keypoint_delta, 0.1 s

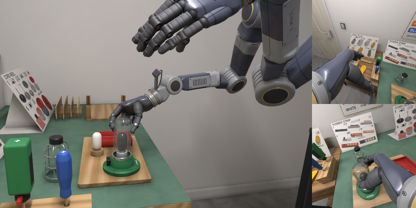R -96 270 770, -21 67 -71, -96 0 28, 50, tips 15 12 125, 23 78 125, 6 78 125, -10 40 62, -21 39 56. L 12 0 459, -52 78 35, 63 7 77, 96, tips 15 12 123, 21 -106 124, 4 -106 125, -13 -107 122, -28 -104 102. Base. Camera 423, 1 23 97, 100 -5 0

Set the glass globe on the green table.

R500455498485500504514500497t501519498i499492499m500489498r500500497l500500498 L500500500 B500500500
